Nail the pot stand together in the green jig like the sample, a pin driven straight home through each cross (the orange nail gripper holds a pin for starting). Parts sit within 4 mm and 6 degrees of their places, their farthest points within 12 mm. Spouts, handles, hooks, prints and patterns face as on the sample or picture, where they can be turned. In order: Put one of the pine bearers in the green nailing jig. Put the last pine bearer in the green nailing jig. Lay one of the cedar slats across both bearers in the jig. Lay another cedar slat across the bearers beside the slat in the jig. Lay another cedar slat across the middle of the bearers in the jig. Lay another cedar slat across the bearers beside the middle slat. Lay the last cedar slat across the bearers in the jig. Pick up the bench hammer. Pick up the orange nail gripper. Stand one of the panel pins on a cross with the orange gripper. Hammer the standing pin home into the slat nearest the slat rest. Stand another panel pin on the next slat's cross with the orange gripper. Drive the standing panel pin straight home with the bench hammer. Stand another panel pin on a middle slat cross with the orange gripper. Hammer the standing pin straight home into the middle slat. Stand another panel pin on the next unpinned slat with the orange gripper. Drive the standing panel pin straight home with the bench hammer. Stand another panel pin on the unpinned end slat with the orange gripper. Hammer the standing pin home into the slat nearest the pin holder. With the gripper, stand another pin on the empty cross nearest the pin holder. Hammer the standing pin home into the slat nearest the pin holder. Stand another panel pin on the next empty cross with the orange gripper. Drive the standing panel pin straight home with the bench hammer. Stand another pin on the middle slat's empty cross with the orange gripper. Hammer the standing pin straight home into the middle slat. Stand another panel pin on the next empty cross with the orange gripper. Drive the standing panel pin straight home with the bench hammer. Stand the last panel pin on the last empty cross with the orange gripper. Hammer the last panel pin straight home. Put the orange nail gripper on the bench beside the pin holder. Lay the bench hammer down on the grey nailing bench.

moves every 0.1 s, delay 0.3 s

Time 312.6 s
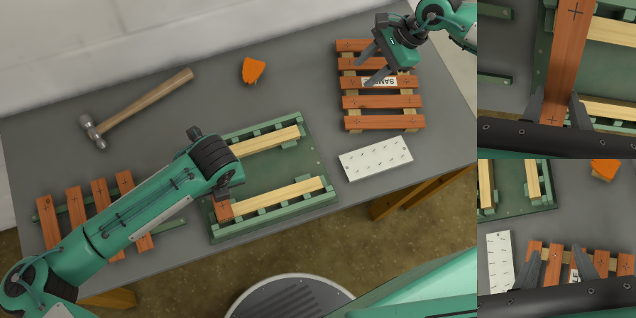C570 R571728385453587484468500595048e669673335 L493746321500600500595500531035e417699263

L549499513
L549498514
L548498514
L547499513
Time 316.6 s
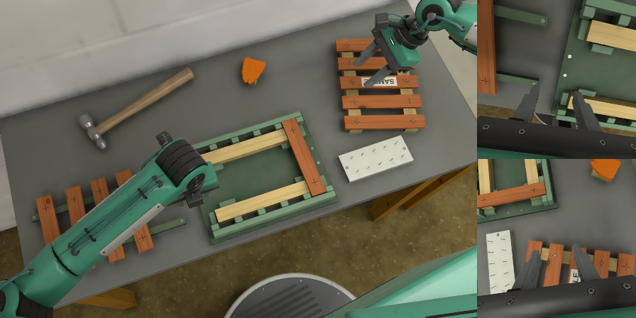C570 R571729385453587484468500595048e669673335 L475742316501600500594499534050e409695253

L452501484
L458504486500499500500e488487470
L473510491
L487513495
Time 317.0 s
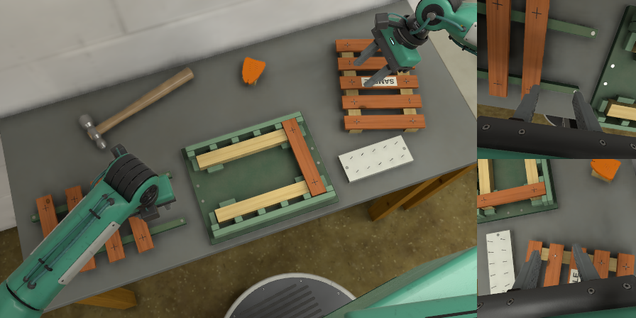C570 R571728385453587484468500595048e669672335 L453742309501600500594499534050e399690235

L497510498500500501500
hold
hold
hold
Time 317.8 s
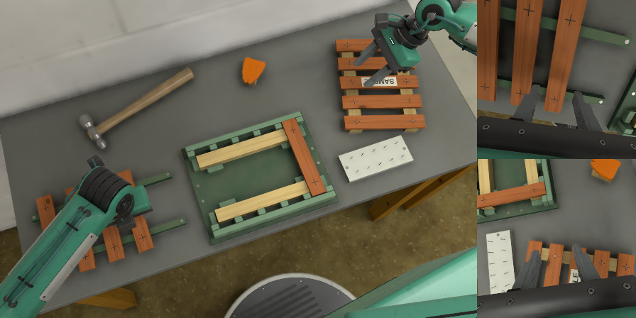C570 R571728385453587484468500595048e669673335 L443747306500600500594500535050e396688225

L501521499
L500517498
L500510499
L500504499
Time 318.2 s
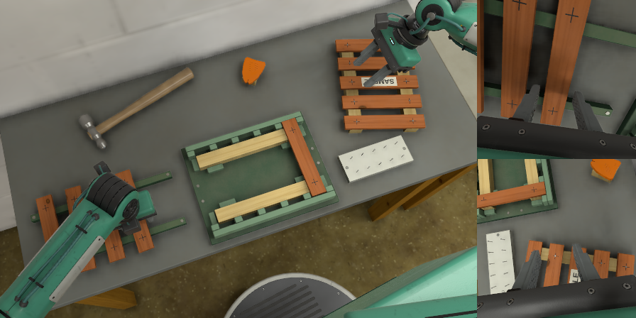C570 R571728385453587484468500595048e669673335 L444757306500600500594500535050e397692225

hold
hold
L500499499500500500460
L500499499500500500460
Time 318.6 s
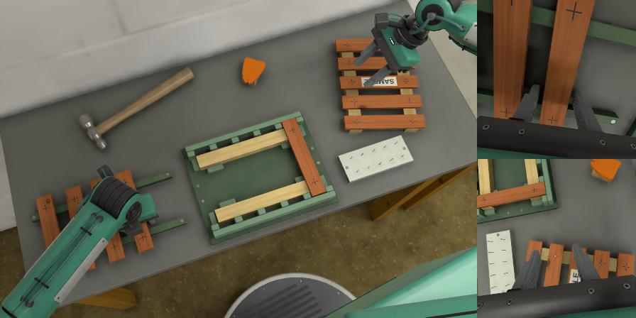C570 R571728385453587484468500595048e669672335 L444761306500600500594500535050e398694225

L500499499500500500460
L500499499500500500490
L500497499500500500490
L500488499500500500490
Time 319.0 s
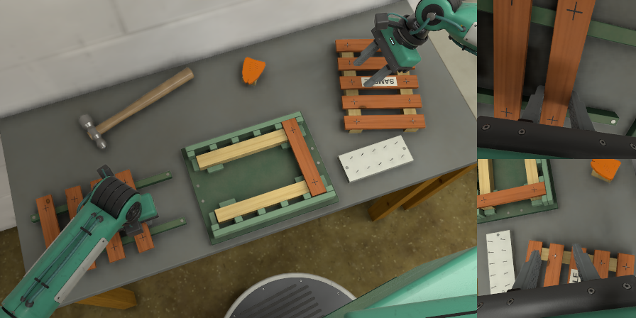C570 R571728385453587484468500595048e669673335 L444761306500600500594500535035e398694225

L501477499
L505467501
L513464503e498489513
L528474508e504497525
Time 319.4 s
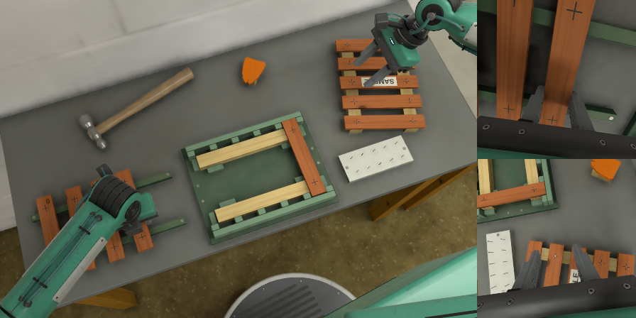C570 R571728385453587484468500595048e669673335 L444758306500600500594500535035e398693225

L541488512e512508535
L548497515500501500500e518514540
L550499515e521514541
L550500514
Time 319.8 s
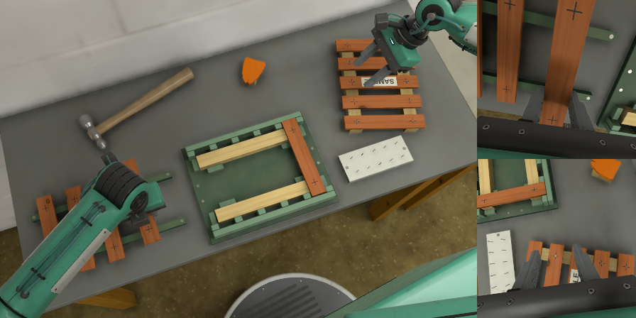C570 R571728385453587484468500595048e669673335 L453746308500600500594500535035e397690230

L550499514
L549499514
L549499514501501499500
L549499514
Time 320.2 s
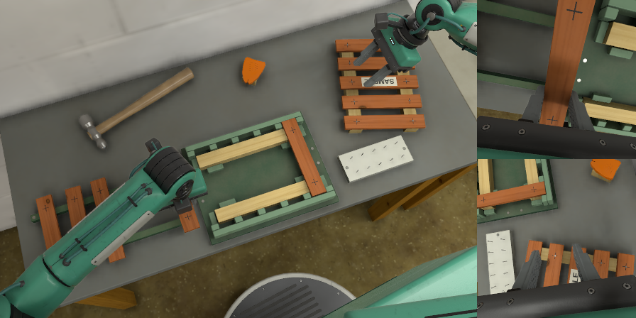C570 R571729385453587484468500595048e669673335 L474746315500600500594500534035e406696247

L550499514500501500500e534506537
L550499514500501500500e536504537
L549499514
L548499513
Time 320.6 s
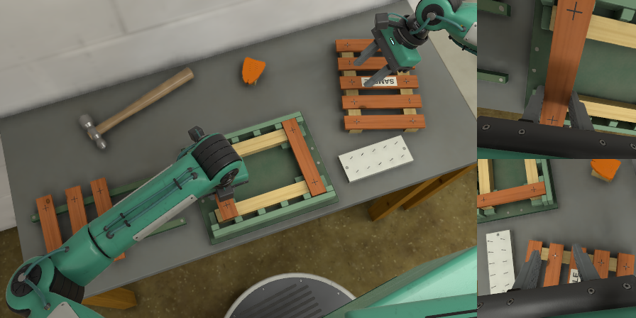C570 R571729385453587484468500595048e669673335 L495746321501600500594499533035e419701263

L548499513
L545502512
L539506510501501500500
L524511506
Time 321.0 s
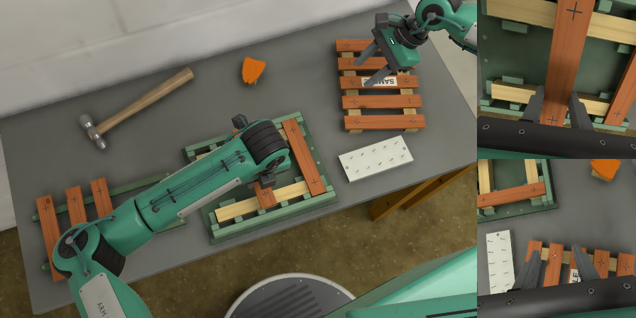C570 R572729385453587484468500595048e669673335 L516746328500600500595500533035e435703278

L509513502
L502509499500500499500
L499503499
hold
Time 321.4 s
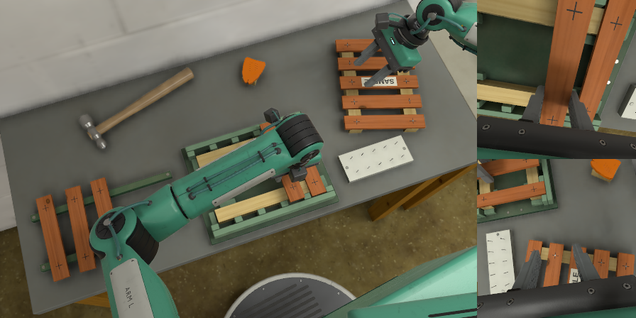C570 R572729385453587484468500595048e669673335 L530750332500600500595500532035e449705285

hold
L500506499
L500512500
L499513500
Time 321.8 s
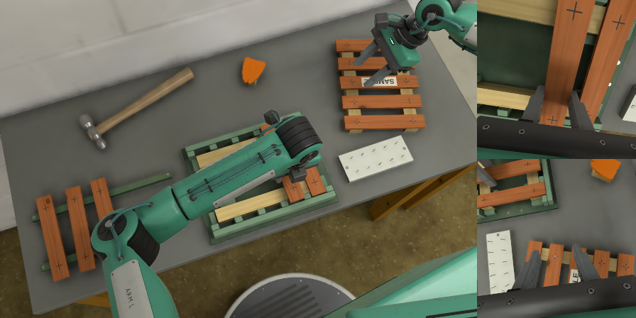C570 R571728385453587484468500595048e669673335 L530751332501600500595499532035e450707285

L499509499e501500500
L499505499
L500501499500500500510
L500501499500500500507
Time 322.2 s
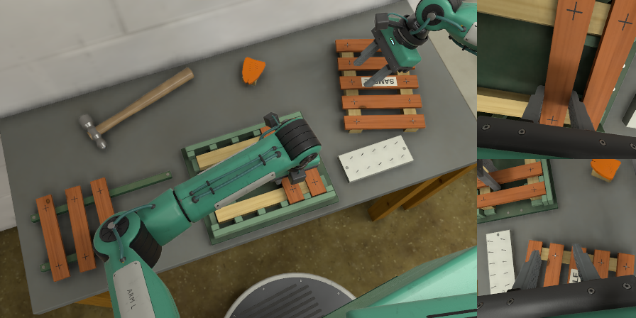C570 R571729385453587484468500595048e669673335 L530756332501600500595500532035e450708284

L500498499
L499487499
L498475498500500500508
L493466496
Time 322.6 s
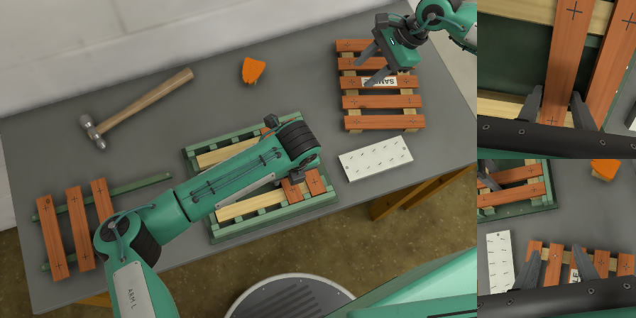C570 R572729385453587484468500595048e669673335 L530757332500600500595500532042e450708284

L484465494
L469477490
L455491485
L448498482e456495472
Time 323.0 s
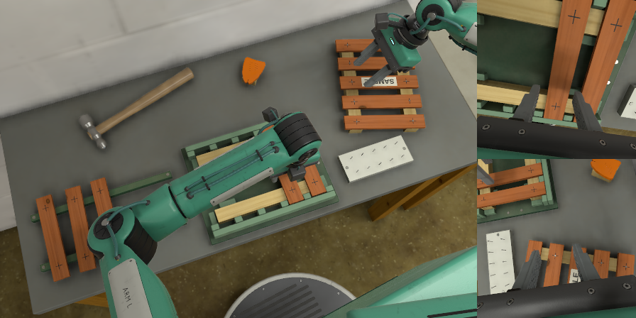C570 R572729385453587484468500595048e669673335 L528747332500600500595500532050e449705285

L447499482e457493470
L448499483e459493468
L449499483500500500500e462493466
L448499483
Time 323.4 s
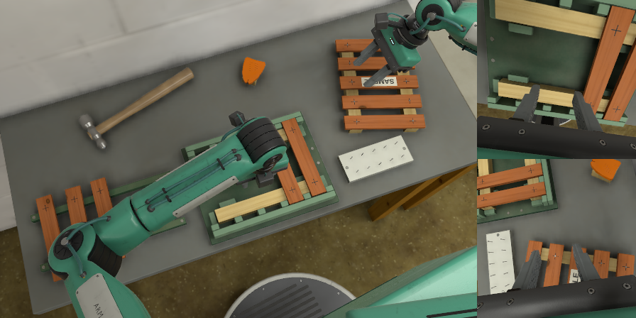C570 R571728385453587484468500595048e669672335 L509742326501600500595499532050e434702277

L448499482
L448499482
L448499483
L448499483
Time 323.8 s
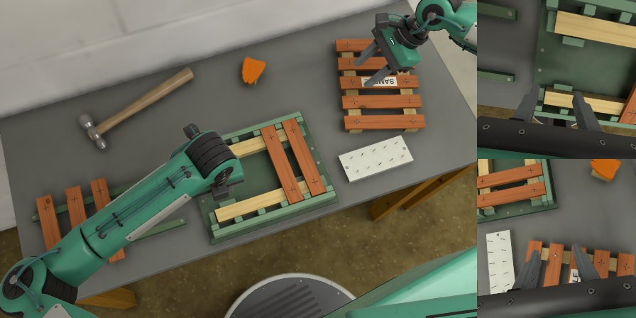C570 R572729385453587484468500595048e669673335 L487742319501600500595499532050e417699262

L449499482
L448499482e478482460
L448499483
L448499483
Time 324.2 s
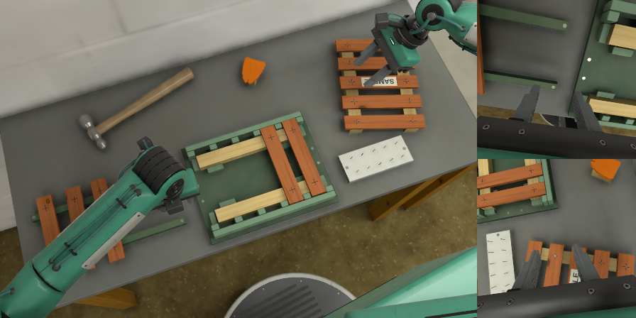C570 R571728385453587484468500595048e669673335 L462742311501600500595499532050e402693240

L449500483
L452501484
L458503486
L472510490
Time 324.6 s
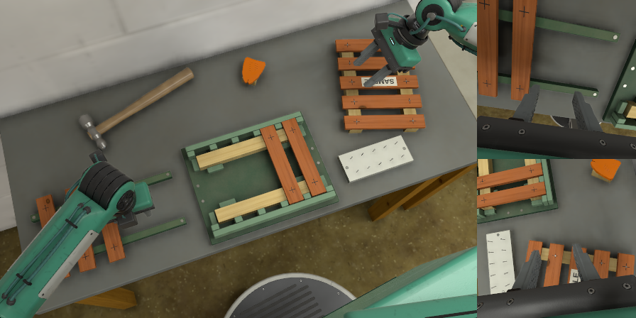C570 R571728385453587484468500595048e669673335 L443742305501600500595499532050e396687227

L487514495
L496510498
hold
hold
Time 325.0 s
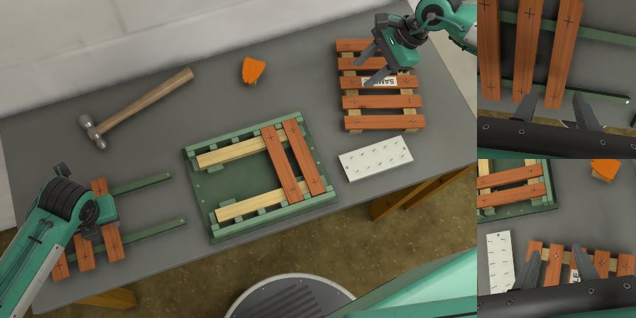C570 R571728385453587484468500595048e669673335 L428745301501600500595499532050e393683214

hold
hold
L502509499
L504518499
L504524498
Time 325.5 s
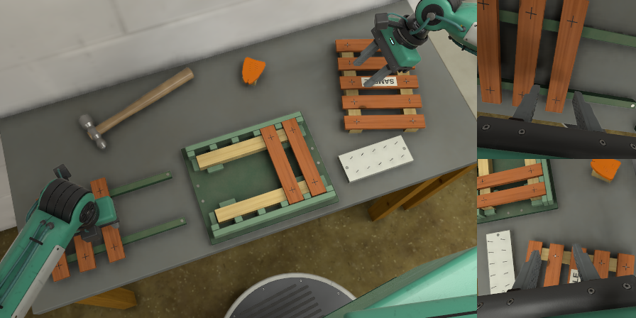C570 R571728385453587484468500595048e669673335 L427747301501600500595500532050e393684214

L503524499500500501500
L502522499e502506503
L501517499
L500510499
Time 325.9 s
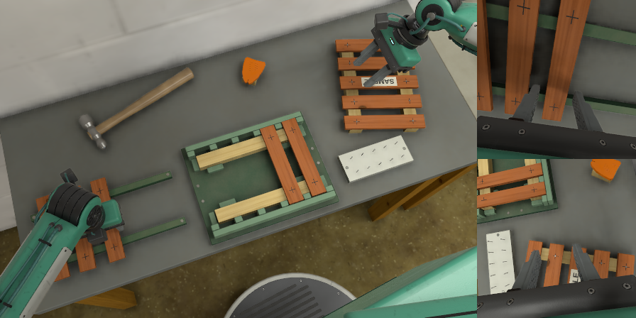C570 R571728385453587484468500595048e669673335 L428755300501600500595500532050e394686214

hold
L500500499
L500499499501500500460
L500499499500500500460
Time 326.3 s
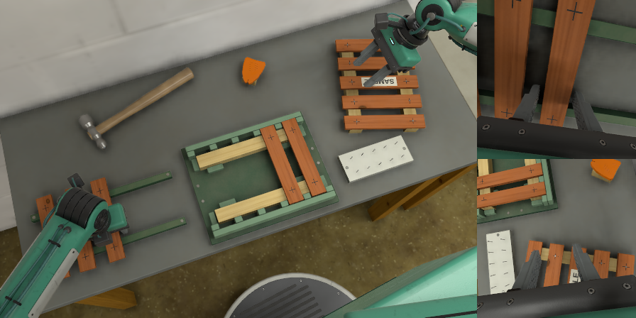C570 R571728385453587484468500595048e669673335 L429761301500600500595500532050e395689215

L500499499500500500460
L500500499500500500490
L500498499500500500490
L500488499500500500490
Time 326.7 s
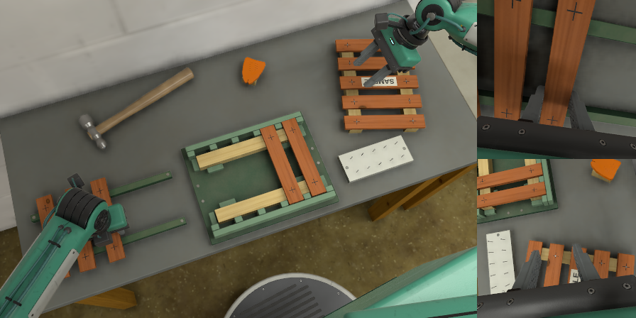C570 R571728385453587484468500595048e669673335 L429761301500600500595500532035e395689215

L501476499
L506466501
L514463503
L529474508
L543489513
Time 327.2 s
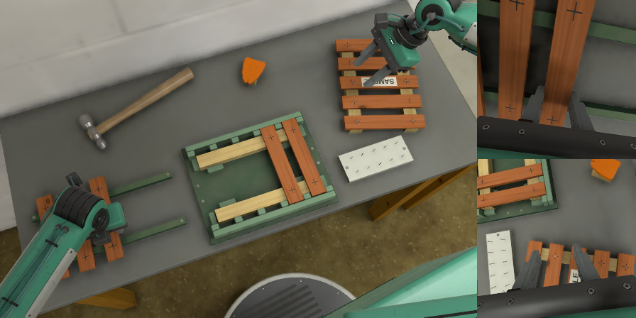C570 R571728385453587484468500595048e669673335 L429757301500600500595500532035e394687215

L550498515e511514539
L550499515e513513540
L551499515
L551499514500501499500
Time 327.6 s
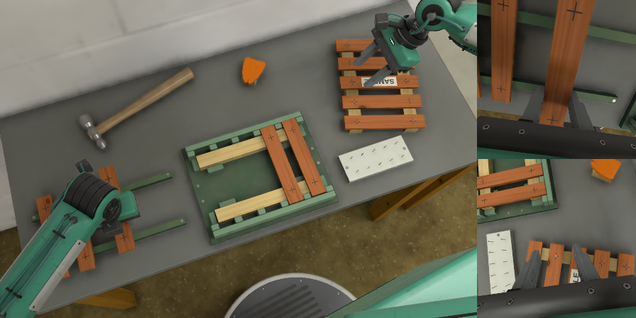C570 R571728385453587484468500595048e669673335 L440746304500600500595500532035e395688222

L551499514
L550499515
L550500515
L551499514e528510540
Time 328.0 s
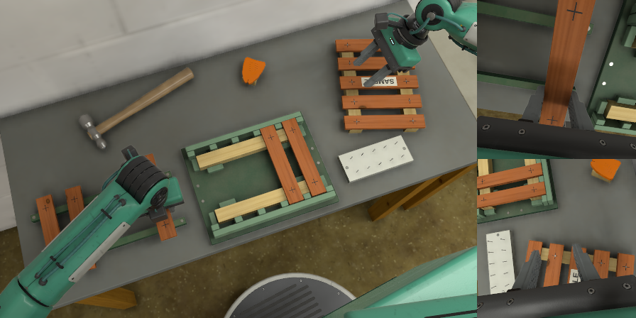C570 R571728385453587484468500595048e669673335 L462746311500600500595500531035e402694239

L550499514
L550499514
L549499514
L549499514
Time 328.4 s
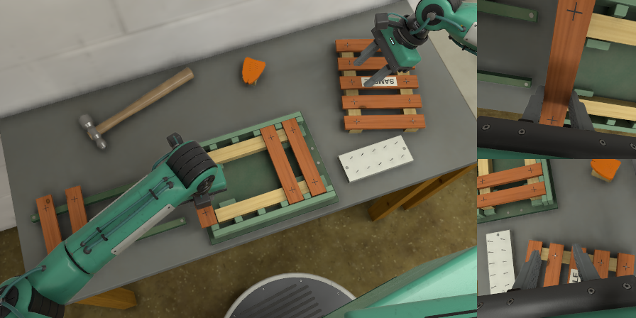C570 R571729385453587484468500595048e669673335 L484746317500600499595500531035e413700257

L546502513
L540505511
L525511506e520504513
L510514502501500499500
